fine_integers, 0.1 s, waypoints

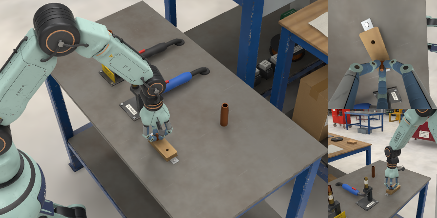R 443 66 842, 1 0 -100, -90 44 0, 7, tips 0 -13 146, 10 6 146, -9 5 146. Base. Camera 323 -964 2081, 10 67 -73, 98 -20 -5
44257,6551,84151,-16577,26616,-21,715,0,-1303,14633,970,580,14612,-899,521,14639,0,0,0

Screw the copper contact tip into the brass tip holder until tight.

44187,7116,86565,-17579,25958,-22,0,0,-545,14279,144,102,14116,43,-9,14089,23,5,1
